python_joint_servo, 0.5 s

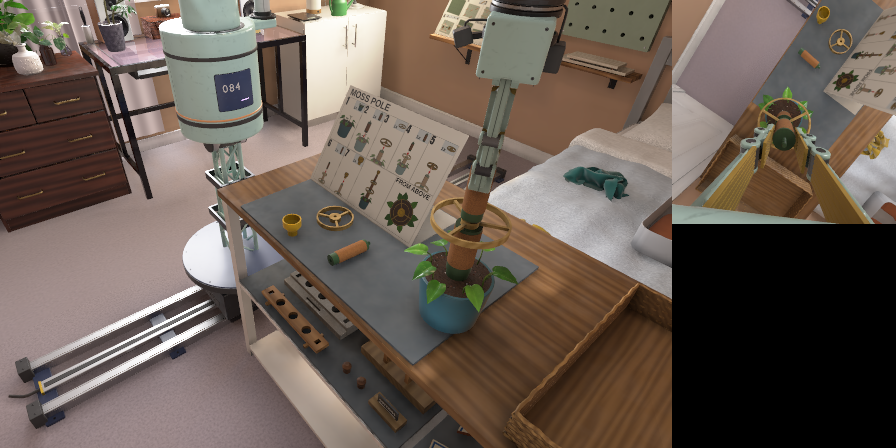R joints 1 59 58 0 63 -29, 1050 -15 350, 0 0 -100, -47 88 0, 38. Torso joints 317. Camera 1377 -596 698, -62 51 -60, 62 78 2
arm.servo_j([0.015, 1.030, 1.010, 0.001, 1.102, -0.504])
arm.gripper.move(0.038)
torso.move(0.317)

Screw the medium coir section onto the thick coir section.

arm.servo_j([0.014, 1.026, 1.020, 0.000, 1.093, 0.294])
arm.gripper.move(0.029)
